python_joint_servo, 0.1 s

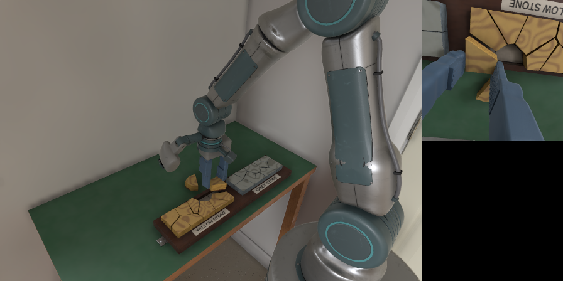R joints 11 16 129 1 35 13, 424 -75 66, 0 1 -100, 42 91 0, 39. Torso joints 74. Base. Camera 98 477 643, 42 -72 -55, -84 -53 5
arm.servo_j([0.190, 0.281, 2.245, 0.009, 0.614, 0.232])
arm.gripper.move(0.039)
torso.move(0.074)
base.move(0.000, 0.000, 0.000)

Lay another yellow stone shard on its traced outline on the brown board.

arm.servo_j([0.187, 0.289, 2.249, 0.000, 0.597, 0.243])
arm.gripper.move(0.031)
